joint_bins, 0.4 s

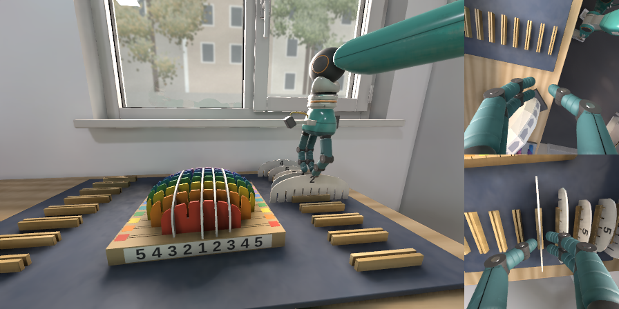R joints 109 43 -77 69 91 -84 32, 624 -98 97, 6 2 -100, 95 31 6, 14, tips 0 -16 145, 12 15 146, -12 16 146. L joints 126 144 -79 130 -68 104 -138, 244 477 259, 5 2 -100, -90 -44 -6, 20, tips 0 19 145, 12 -18 147, -12 -18 147. Torso joints 398. Base. Head 12 12. Camera 189 19 218, 96 20 -21, 21 -98 0

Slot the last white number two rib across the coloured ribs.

124 127 127 128 125 131 128 4 128 131 128 128 124 129 128 124 128 128 128 128 128 128 128 128 41 128 128 128 128 128 128 128 128 128 128 128 128 128 128 128
